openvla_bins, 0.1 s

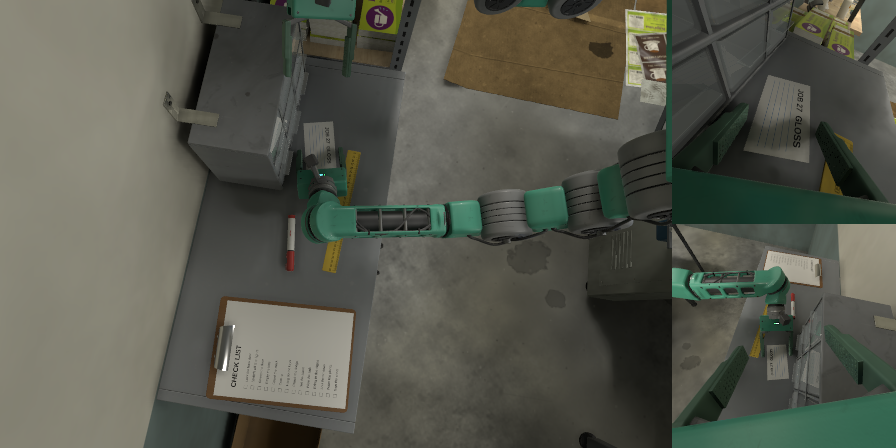R -34 -288 779, -8 85 53, -94 11 -31, 104. L -39 -174 1044, -6 -71 70, 100 -7 2, 91. Base. Camera 2102, 1 -20 -98

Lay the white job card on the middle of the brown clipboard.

128 128 128 128 128 128 255 128 128 128 129 128 128 199 128 128 128
